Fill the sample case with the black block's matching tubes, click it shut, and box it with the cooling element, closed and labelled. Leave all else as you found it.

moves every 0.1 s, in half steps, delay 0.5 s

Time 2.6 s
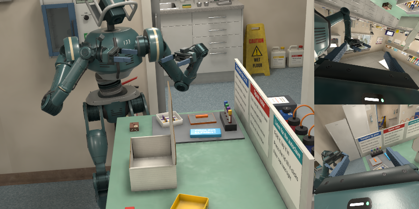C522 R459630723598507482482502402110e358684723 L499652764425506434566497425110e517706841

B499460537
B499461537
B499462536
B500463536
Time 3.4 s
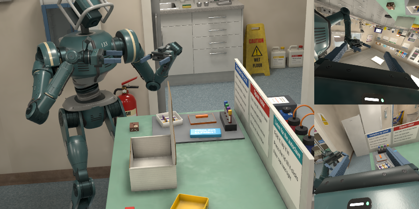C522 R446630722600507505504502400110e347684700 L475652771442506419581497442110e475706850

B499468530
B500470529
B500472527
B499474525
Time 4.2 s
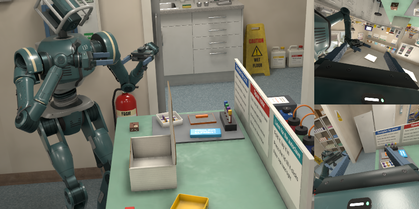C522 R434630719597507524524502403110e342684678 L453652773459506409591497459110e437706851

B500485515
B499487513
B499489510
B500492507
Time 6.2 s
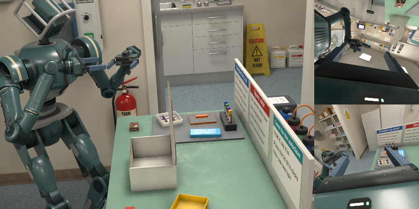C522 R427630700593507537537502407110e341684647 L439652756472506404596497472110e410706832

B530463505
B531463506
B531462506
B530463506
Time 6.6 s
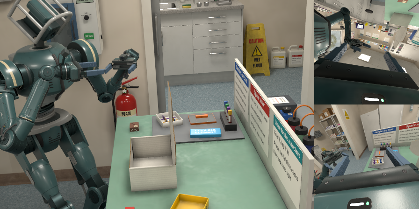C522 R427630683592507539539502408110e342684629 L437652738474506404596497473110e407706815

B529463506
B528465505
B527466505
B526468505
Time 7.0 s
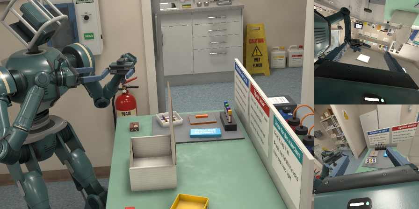C522 R426630663591507540540502408110e343684607 L436652719475506403597497475110e405706795

B524470505
B522472504
B520475504
B518478503
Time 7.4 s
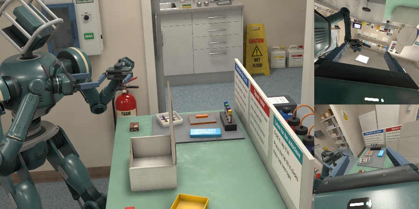C522 R426630643591507542542502409110e344684587 L435652700477506403597497477110e403706775

B515482503
B512485502
B509488502
B506492501
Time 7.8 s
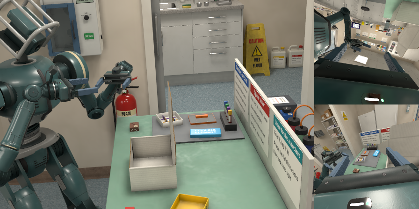C522 R427630628590507543543502410110e345684569 L435652684478506403598497478110e401706758

B503496501
hold
hold
hold
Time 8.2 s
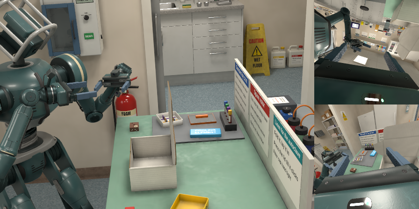C522 R427630619590507544544502410110e346684558 L435652675479506402598497479110e401706748

hold
hold
R500490500e500490500 L500490500e500490500
R500474500e500474500 L500474500e500474500
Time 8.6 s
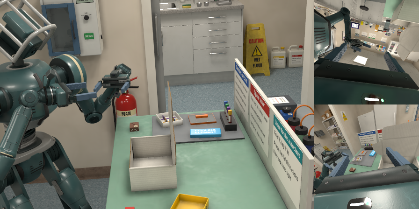C522 R427630617590507544544502410110e346684556 L435652673479506402598497479110e400706745

R500460500e502460499 L500460500e503460501
R500450500e506452499 L500450500e508456502
R500450500e506452499 L500450500e508456502
R500458500e502458499 L500458500e501458502
R500464500e498462501 L500464500e497462499
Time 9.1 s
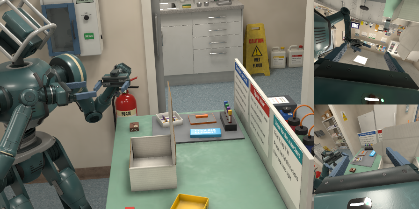C522 R427628617590507544544502410110e346683556 L435651673479506402598497479110e401706745

R500474500e490470503 L500474500e488466495
R500488500e492486502 L500488500e488482495
hold
hold
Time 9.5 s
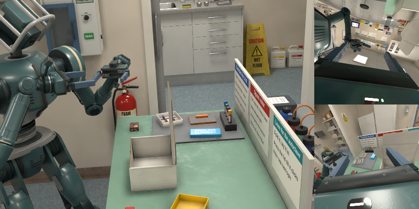C522 R427618617590507544544502410110e347673555 L435640673479506402598497479110e402696746

R500498500
hold
hold
L499498498
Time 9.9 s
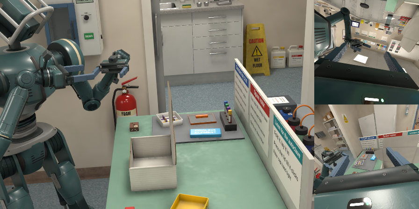C522 R427613617589507544544502410110e346667556 L435636673479506402598497479110e400689745

L499496494499502498500
L499492489495504496500
L500486484494506494500
L499482478493508492500
L496480472492510489500e534492500
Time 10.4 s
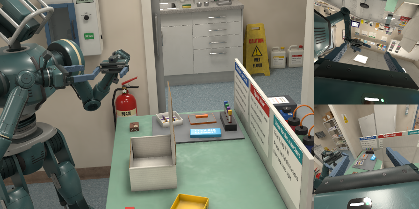C522 R427613617590507544544502410110e346667556 L435636673479506402598497479110e401690745

L494476469491510487500e538490499
L492472465491512487500e545488496
L489470463490512485500e551486493
L487470459489514483500e554482491
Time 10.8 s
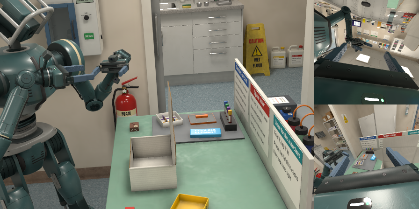C522 R427613617590507544544502410110e346667556 L435633670476504403597493476110e404690744

L483468457490514482500e559478491
L481468453490514482500e561472491
L479472452489514481500e561468494
L477476453489512481500e560460492
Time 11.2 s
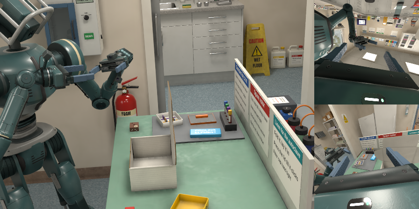C522 R427613617590507544544502410110e346667556 L433628663468500405593482468110e413688744

L476478452491510480500e559456495
L476482452494510481500e560450497
L479488452494508481500e555444500
L482496455496504480500e549440505
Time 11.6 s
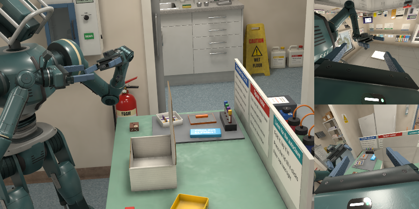C522 R427613617590507544544502410110e346667556 L429621653457498410585467460110e426683742

L486502458497500479500e543436508
L494506460497498479500e538434511
L503512464497496479500e531430515
L512516468497492481500e522430520
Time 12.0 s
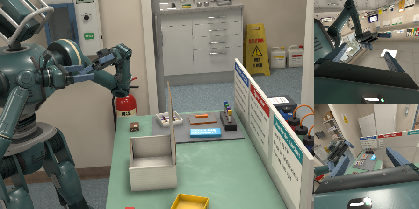C522 R427613617590507544544502410110e346667556 L424616642450500413576452456110e439673741

L523514471497486486500e514430529
L537512475494480494500e503430530
L552508483491474505500e492432539
L575508491489464513500e482436542
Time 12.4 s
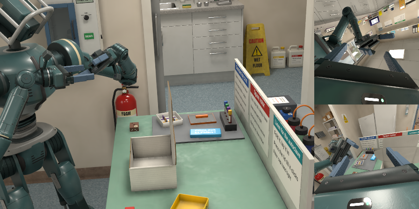C522 R427613617590507544544502410110e346667556 L422617633451507413567439457110e449659742

L598512501491454516500e475440546
L618518515492446518500e469446544
L632524533494438522500e466452542
L643530549495434528500
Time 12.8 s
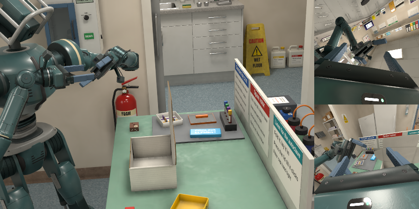C522 R427613617590507544544502410110e346667556 L428620626462507408566432468110e452643747

L647536568494432535500
Re500502500 L642546584494430542500e464474531
L633554601493430545500e467484527
L628564621491424546500e467488527
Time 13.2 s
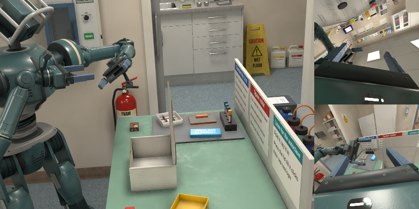C522 R427613617590507544544502410110e346667556 L451623628498497400581441500110e447630756

L605570629493428541500e468488524
L580570629494434535500e470494521
L561570628495440532500e471496518
L544564622497444527500e474498519
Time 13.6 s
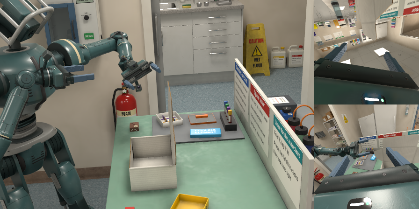C522 R427613617590507544544502410110e346667556 L481631643546499411583464543110e440623764

L528560613497450524500e479500512
L515556601498456522500e481500511
L505548588501462518500e482502510
L501540572501468515500e488504507
